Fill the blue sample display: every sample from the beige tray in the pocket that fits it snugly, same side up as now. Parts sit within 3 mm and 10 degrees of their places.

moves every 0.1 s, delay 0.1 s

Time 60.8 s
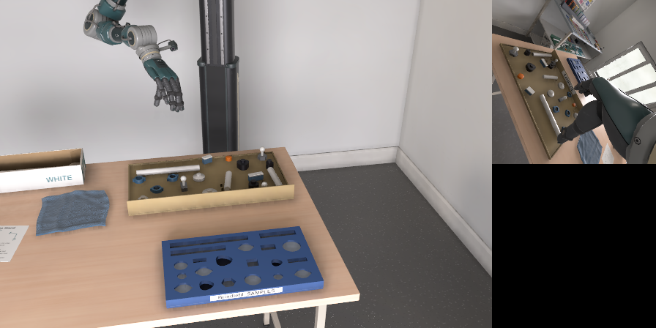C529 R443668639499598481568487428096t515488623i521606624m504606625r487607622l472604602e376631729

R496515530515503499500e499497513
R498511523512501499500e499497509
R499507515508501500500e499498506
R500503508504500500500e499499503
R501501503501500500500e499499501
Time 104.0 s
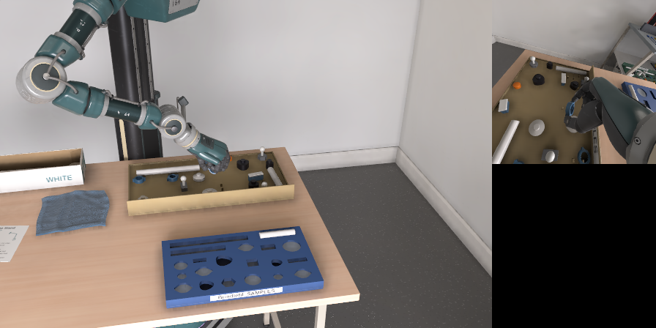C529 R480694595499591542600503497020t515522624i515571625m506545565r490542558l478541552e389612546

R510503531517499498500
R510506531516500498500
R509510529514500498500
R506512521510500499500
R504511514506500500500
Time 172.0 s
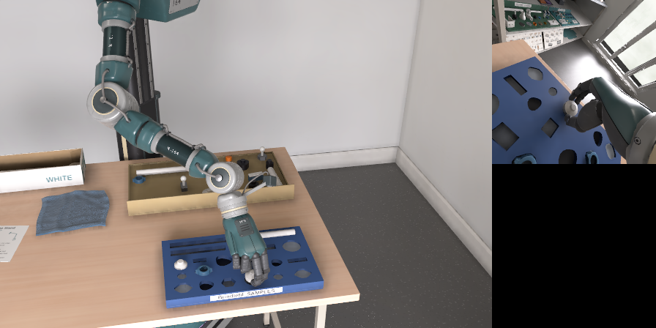C529 R505704492500600501543501410030t515525624i524570625m506570626r489543556l478541551e424629551

R499500500
R499501500
Ri500496499m500494498r500500499
hold
hold
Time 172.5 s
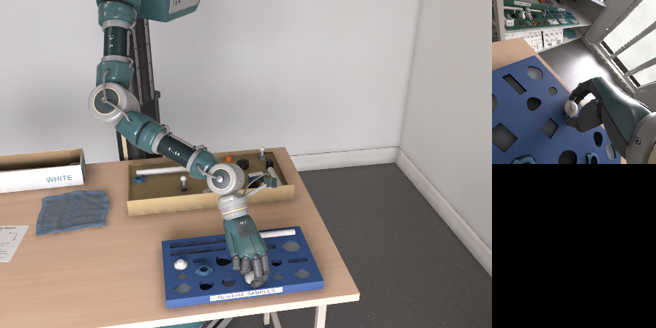C529 R505705491500600500543500410030t515525624i524570625m506570625r490543556l478541551e425629551

Rt500504499i500498500m500497499
Rt500501500i499500500m500500501r500500501
Rt500499500i500501500m500501500
Rt500499500i500502500m500502500
Rt500498500i500503500m500503500
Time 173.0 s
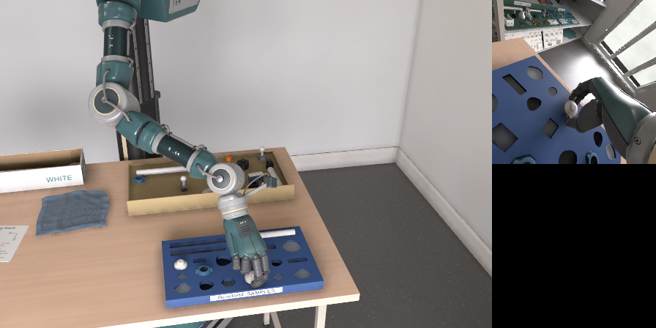C529 R505705491500600500543500410033t515523624i524571625m506571626r490543557l478541551e425629551

Rt500498500i500503500m500503500r500500499
Rt500498500m500503500
Ri499500500m500503500
Ri500499500m500501500
hold
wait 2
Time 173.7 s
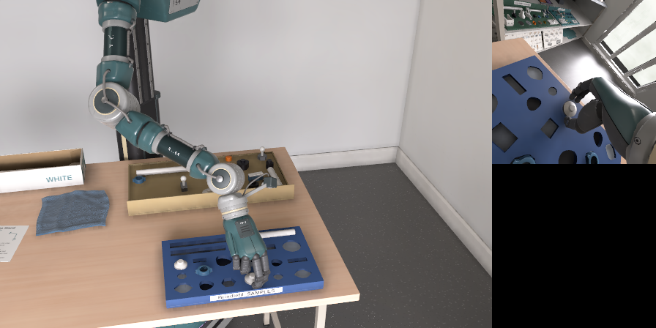C529 R505705491500600500543500410038t515521624i524573625m506575626r490543556l478541551e425629551

R499487505500499500500t500494500i500505500m500505500r500499502l500499502
R497475511500498500500i500506500r500499504l500499503
R491474527500495500500r500497505l501497504
R485482545500493500500r500499506l501499505e462495501
R483490555500491500500t500499500i500501500
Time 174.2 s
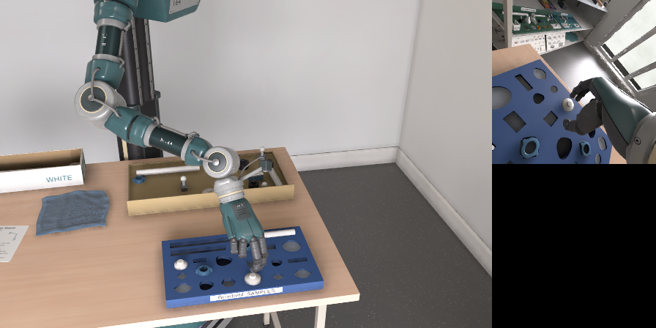C529 R502696502500600500549500413049t515515624i524578625m506580626r490540562l478539555e413627551

R482497559501489500500r500500504l501500503
R482501560501487500500r500500502
R482501560501486500500r500500502l500500502
R482500560501486500500r500500501
R482500560501486500500l500500501
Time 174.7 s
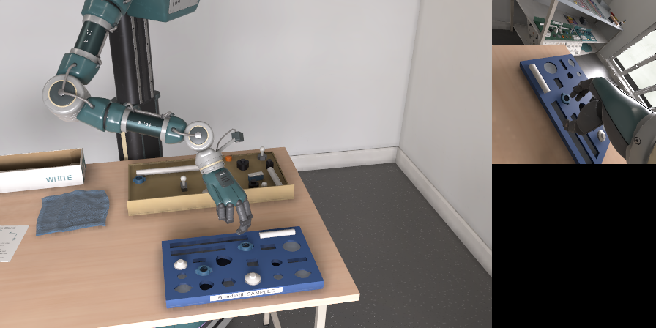C529 R492695533500600501568500426049t515515624i524579625m506580626r490541566l478539559e394625556

R482501560500486500500e476492508
R482501559500486500500
R482501559501487500500
R482501559501488500500
R483501558500489500500
